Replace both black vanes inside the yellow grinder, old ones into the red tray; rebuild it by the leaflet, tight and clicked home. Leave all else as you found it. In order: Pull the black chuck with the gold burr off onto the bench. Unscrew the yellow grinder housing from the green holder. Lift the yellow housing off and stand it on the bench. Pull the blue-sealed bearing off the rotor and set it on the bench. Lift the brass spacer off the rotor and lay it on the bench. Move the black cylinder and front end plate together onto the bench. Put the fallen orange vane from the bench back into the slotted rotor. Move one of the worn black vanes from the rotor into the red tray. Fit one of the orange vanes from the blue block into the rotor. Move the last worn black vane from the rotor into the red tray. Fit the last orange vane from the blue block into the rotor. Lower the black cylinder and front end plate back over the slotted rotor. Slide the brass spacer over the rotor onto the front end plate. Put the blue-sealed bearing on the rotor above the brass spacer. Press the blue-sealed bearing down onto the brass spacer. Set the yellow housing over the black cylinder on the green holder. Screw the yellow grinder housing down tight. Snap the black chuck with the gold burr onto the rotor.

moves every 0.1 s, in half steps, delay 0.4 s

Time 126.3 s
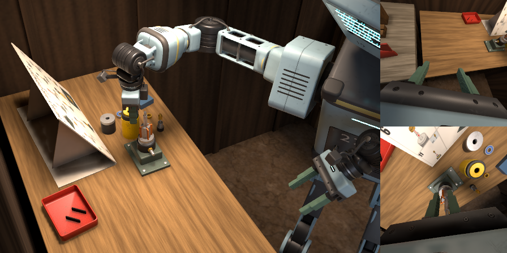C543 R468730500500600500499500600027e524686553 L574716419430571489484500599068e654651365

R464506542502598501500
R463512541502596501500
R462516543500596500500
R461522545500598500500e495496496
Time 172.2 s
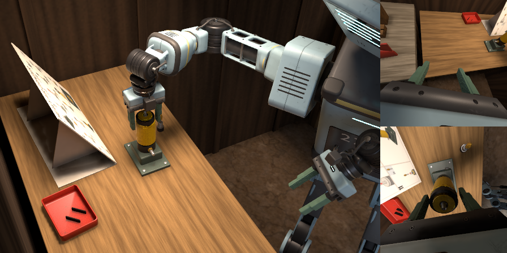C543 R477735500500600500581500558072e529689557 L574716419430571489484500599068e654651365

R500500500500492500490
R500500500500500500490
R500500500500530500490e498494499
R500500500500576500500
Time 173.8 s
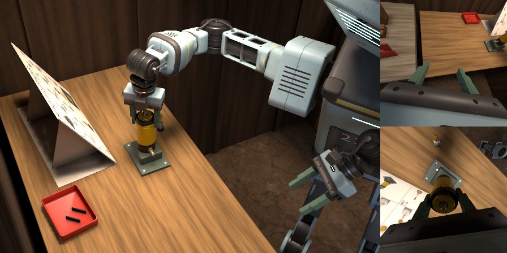C543 R477735500500600500595500469059e529690557 L574716419430571489484500599068e654651365

R498500499500614500500
R498498499500614500500e500500500
R498498499500614500500
R497498501500616500500
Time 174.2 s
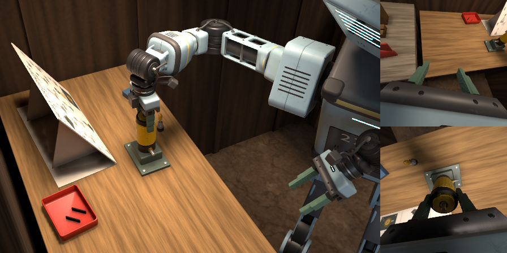C543 R477735500500600500538500408059e529690557 L574716419430571489484500599068e654651365

R497498501500616500500
R497498501500616500500e500502500
R497498501500614500500
R497498501502614501500
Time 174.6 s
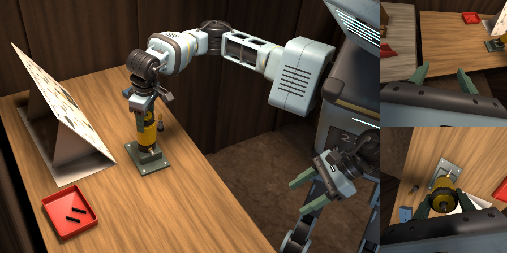C543 R477735500500600500456500410059e529691557 L574716419430571489484500599068e654651365

R499498502501614498500e500500500
R499498502500590500500
R499498502500544500500
hold
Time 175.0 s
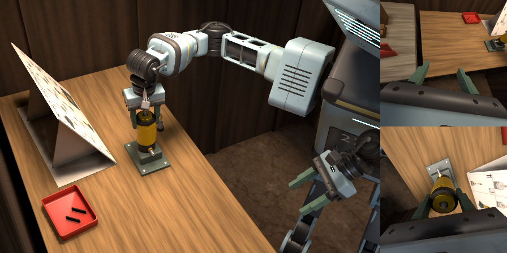C543 R477735500500600499403500475059e529692557 L574716419430571489484500599068e654651365

hold
R499498502501500498513
hold
hold
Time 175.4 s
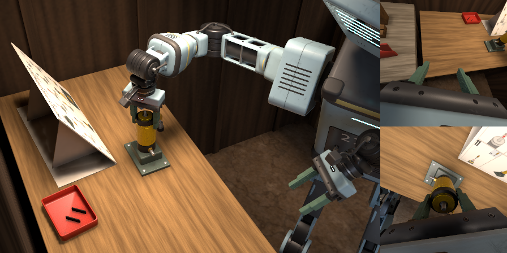C543 R477735500500600500407500536059e529693557 L574716419430571489484500599068e654651365

hold
R501500498500492500500
R501500498500452500500
R500500500500410500500
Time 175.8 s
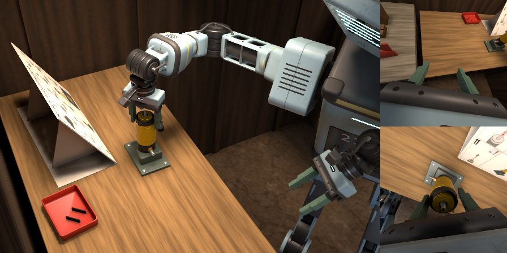C543 R477735500500600500407500536072e529693556 L574716419430571489484500599068e654651365

R500500500500388500500
R500500500500384500500
R500500500500384500500e501494503
R500500500498386499500
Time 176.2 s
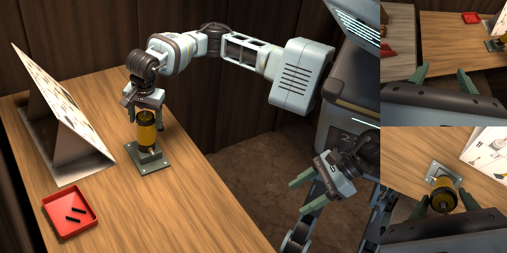C543 R477734500500600500403500522072e528692556 L574716419430571489484500599068e654651365

R500500500498386499500
R500500500500386500500e501494503
R500500500500384500500
R500500500500384500500
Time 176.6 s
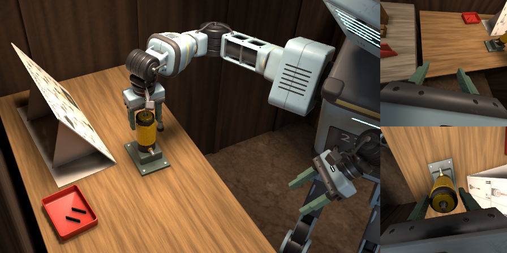C543 R477735500500600500418500442072e528692556 L574716419430571489484500599068e654651365

R500500500500386500500
R500500500500386500500e501492503
R500500500498386499500
R500500500498386499500
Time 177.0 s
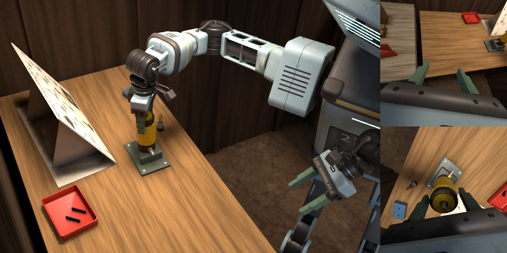C543 R477735500500600500490500400072e528691557 L574716419430571489484500599068e654651365

R499500502500386500500
R500500500500386500500e501494503
R500500500500386500500
R500500500500386500500
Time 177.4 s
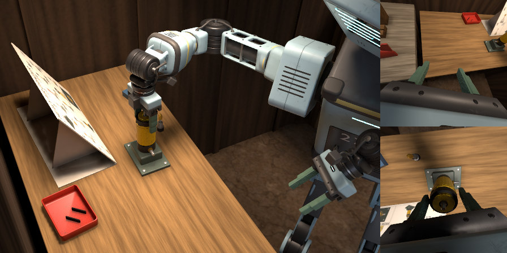C543 R477734500500600500569500427072e529690557 L574716419430570489484500599068e654651365

R498500499500386500500
R500500500500386500500e501494503
R500500500500386500500
R500500500500384500500
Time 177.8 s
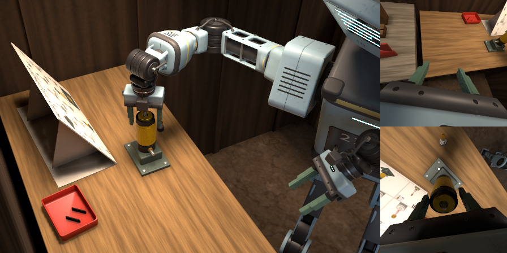C543 R477735500500600500600500504072e529689557 L574716419430571489484500599068e654651365

R500498500499390497460
R500500500501428498460
R500500500500472500460
R500500500500496500490
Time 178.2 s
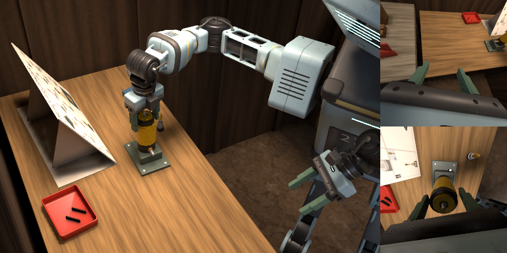C543 R477735500500600500562500578072e529688557 L574716419430571489484500599068e654651365

R500500500500506500490
R500500500500544500490e498494499
R500500500500588500500
R500500500500610500500
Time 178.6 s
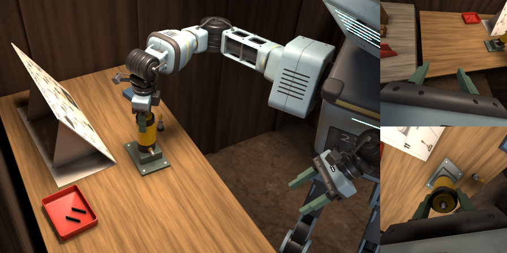C543 R477734500500600500513500599059e528688557 L574716419430571489484500599068e654651365

R500500500500614500500
R500500500500616500500e500500500
R500500500502614501500
R500500500502614501500
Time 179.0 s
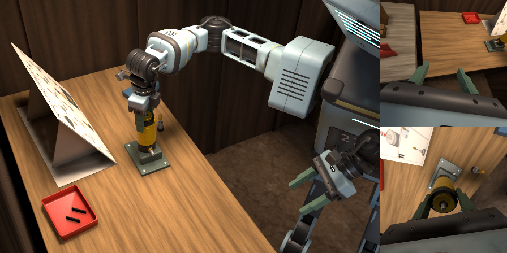C543 R477734500500600500545500590059e528688557 L574716419430571489484500599068e654651365

R498500499500614500500
R498500499500616500500
R498500499500616500500e500500500
R498500499500614500500
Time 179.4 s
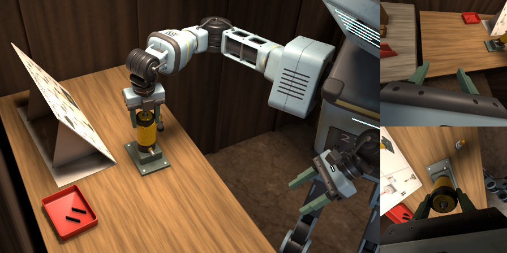C543 R477734500500600500597500525059e529689557 L574716419430571489484500599068e654651365

R498500499500614500500
R498500499500616500500
R498500499502614501500e500502500
R498500499502614501500
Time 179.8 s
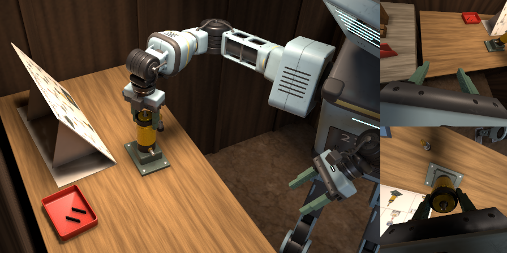C543 R477735500500600500583500444059e529690557 L574716419430571489484500599068e654651365

R497500501502616501500
R497500501502616501500e500502500
R497500501502616501500
R497500501502614501500
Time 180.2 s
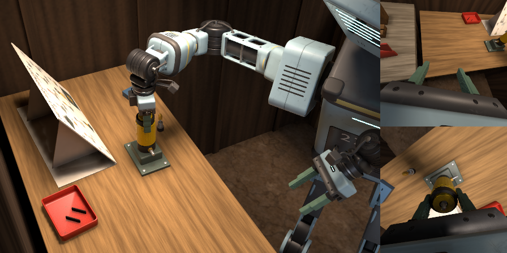C543 R477735500500600500512500401059e529691557 L574716419430571489484500599068e654651365

R497500501503614499500e495498496
R497500501503614499500
R499500502503616499500
R499500502501612498500
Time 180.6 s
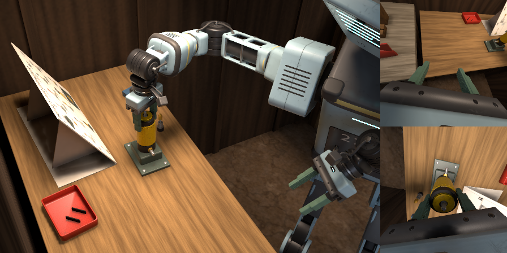C543 R477735500500600499433499426059e529692557 L574716419430571489484500599068e654651365

R499500502501576498500
R499500502501532498500
hold
hold
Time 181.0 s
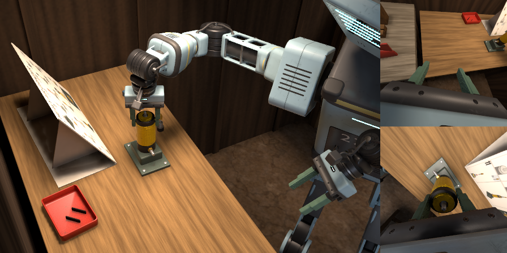C543 R477735500499600500400499503059e529693557 L574716419430571489484500599068e654651365

R499500502501498498513
hold
hold
R500500500500500500500
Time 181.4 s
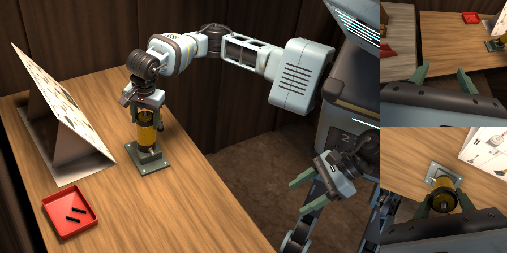C543 R477735500499600500407500537059e529693556 L574716419430571489484500599068e654651365

R500500500500496500500
R500500500500462500500
R500500500500416500500e499488502
R500500500500392500500
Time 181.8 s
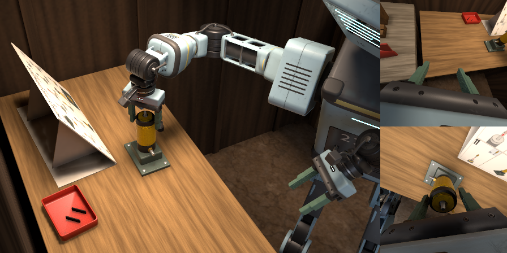C543 R477735500500600500407500536072e528693556 L574716419430571489484500599068e654651365

R500498500500386500500
R501498498500386500500
R500500500500386500500
R500502500500384500500
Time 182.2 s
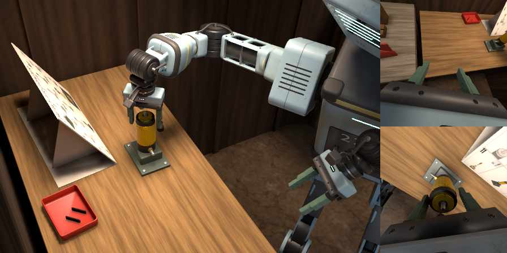C543 R477735500500600500400500507072e529692556 L574716419430571489484500599068e654651365

R500500500500384500500e499488502
R502500501501386498500
R500500500500386500500
R500500500498386499500
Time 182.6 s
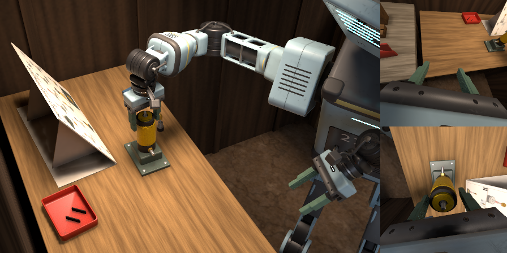C543 R477734500500600500429500429072e529692557 L574716419430571489484500599068e654651365

R500500500500386500500
R500500500500386500500
R500500500500386500500e501492503
R500500500500386500500
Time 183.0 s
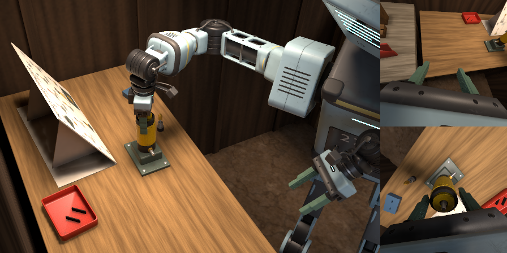C543 R477735500500600500508500400072e528690557 L574716419430571489484500599068e654651365

R500500500500386500500
R500500500500386500500
R500500500500386500500
R500500500501386498500e501494503
